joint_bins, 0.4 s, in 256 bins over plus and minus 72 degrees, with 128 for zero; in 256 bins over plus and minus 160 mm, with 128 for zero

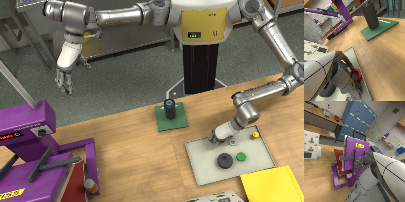R joints 101 79 -49 65 -113 106 -150, 629 -479 504, 0 0 -100, 87 -50 0, 104, tips 9 -10 133, 25 112 135, 7 113 135, -11 113 131. L joints 54 41 -52 104 72 -63 -6, 642 58 8, 0 0 -100, -34 94 0, 26, tips 15 -21 122, 17 -78 123, 7 -47 76, -11 -43 67. Torso joints 725. Camera 1267 -87 1321, -54 -12 -83, -4 99 -12

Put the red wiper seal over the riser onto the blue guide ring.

128 128 128 128 128 128 128 255 128 128 128 128 128 128 128 128 128 128 128 128 133 127 129 136 125 122 143 27 128 128 128 128 128 128 128 128 126 128 127 126 128
